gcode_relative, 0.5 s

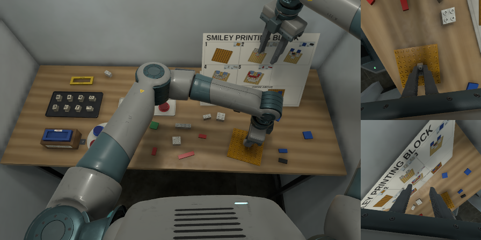R 704 -201 257, 0 0 -100, -76 -65 0, 50. L 468 -180 36, 0 0 -100, 98 -20 0, 14. Base. Camera 92 19 878, 46 7 -88, 11 -99 -3

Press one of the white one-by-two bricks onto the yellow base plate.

T1 G91 G1 X-0.4 Y0.0 Z0.3
T2 G91 G1 X-0.4 Y-0.1 Z-8.4 A0.1 B-0.1 C-0.2 S0.4
